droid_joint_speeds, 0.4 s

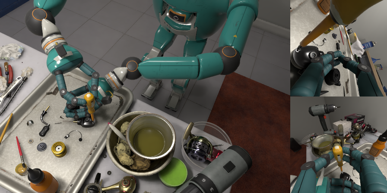R joints 149 43 -139 48 -145 -49 7, 785 -20 898, 36 83 -43, 90 -43 -9, 16, tips 0 -18 145, 12 15 145, -12 16 146. L joints 116 35 -75 70 -155 35 35, 796 -95 782, 81 -46 -35, 1 -60 80, 0, tips 0 7 145, 12 -1 145, -12 -2 146. Torso joints 231. Camera 1026 223 1375, -55 -20 -81, -46 88 9

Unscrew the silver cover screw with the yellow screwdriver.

[0.34, 0.18, 0.00, 0.88, 0.23, 1.18, -0.03, 0.99, 0.000, -0.017, 0.010, 0.000, 0.015, 0.009, 0.000, 0.015, 0.007, 0.00, 0.00, 0.00, -0.01, 0.00, -0.01, 0.00, 1.00, 0.000, 0.000, 0.000, 0.000, 0.000, 0.000, 0.000, 0.000, 0.000, 0.000]
